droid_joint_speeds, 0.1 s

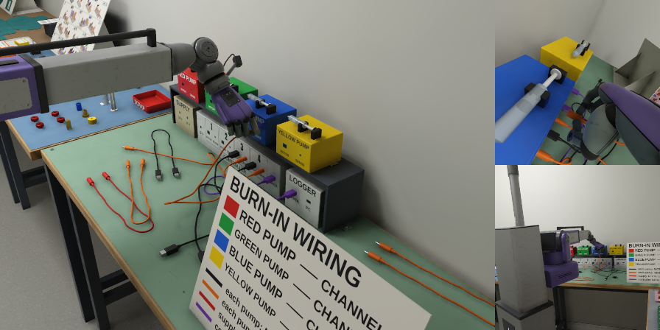R joints -28 86 263 -36 -79 104, 805 276 958, 19 14 -97, 40 -92 -5, 0, tips 18 36 104, 20 58 104, 7 32 71, -8 29 64, -17 31 57. Torso joints 704. Base. Camera 596 -807 1530, 16 84 -51, 98 -20 -1

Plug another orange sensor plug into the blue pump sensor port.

[0.00, 0.00, 0.000, 0.00, 0.00, 0.00, 1.00, 0.000, 0.000, 0.000, 0.000, 0.000, 0.000, 0.000, 0.000, 0.000, 0.000, 0.000, 0.000, 0.000, 0.000, 0.000, 0.000, 0.000, 0.000, 0.00]
